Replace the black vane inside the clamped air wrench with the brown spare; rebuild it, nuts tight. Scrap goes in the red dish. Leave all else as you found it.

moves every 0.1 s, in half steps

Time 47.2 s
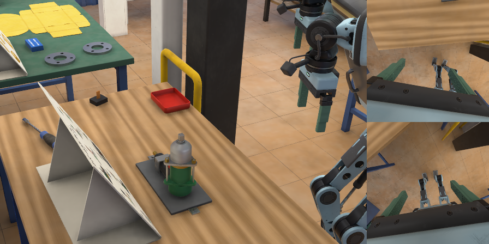C531 R598650601500600500485500599110e567608671 L581650507501600500486500599110e649591470

hold
R500492500 L500492500e505482507
R500476500499500503500e502490496 L500474500499500503500e510450518
R501462502e505484497 L501460502e513428523
R501464502e509480499 L501460502e507426522
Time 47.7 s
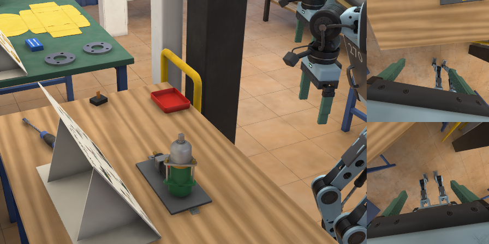C531 R598643601498600500485500599110e567606670 L582644507499600500485500599110e651582473

R500478500501500497500e507488500 L500478500501500497500e500444517
R499496498e502506499 L497500499e495472511
R497506499
hold
hold
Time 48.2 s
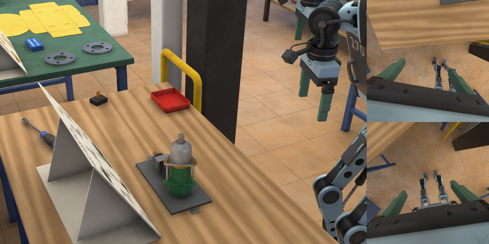C531 R597642601500600500485500599110e568606670 L581643507501600500485500599110e650574476

hold
hold
L501498497
L501498494
L502496492501500502500
